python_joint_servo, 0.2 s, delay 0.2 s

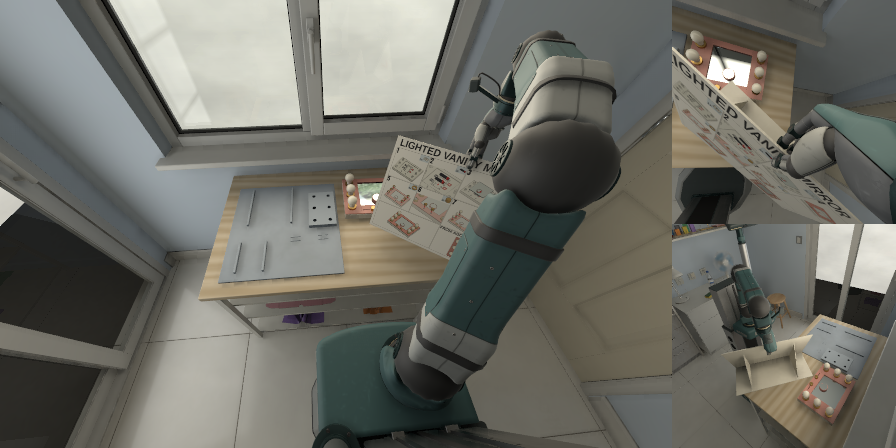R joints 31 20 73 86 5, 479 -231 1150, -48 35 -80, 65 -47 -60, 0, tips 13 39 124, 21 52 125, 2 51 124. Torso joints 583. Base. Head -5 52. Camera 15 166 1528, 61 -6 -79, -9 -100 0
arm.servo_j([0.541, 0.356, 1.283, 1.499, 0.088])
arm.gripper.move(0.000)
arm.move_thumb(0.013, 0.039, 0.124)
arm.move_index(0.021, 0.052, 0.125)
arm.move_middle(0.002, 0.051, 0.124)
torso.move(0.583)
base.move(0.000, 0.000, 0.000)
head.move(-0.090, 0.906)

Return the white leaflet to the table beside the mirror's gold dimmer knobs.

arm.servo_j([0.438, 0.317, 1.349, 1.477, -0.127])
arm.move_thumb(0.016, 0.069, 0.109)
arm.move_index(0.019, 0.035, 0.117)
arm.move_middle(0.005, 0.039, 0.118)
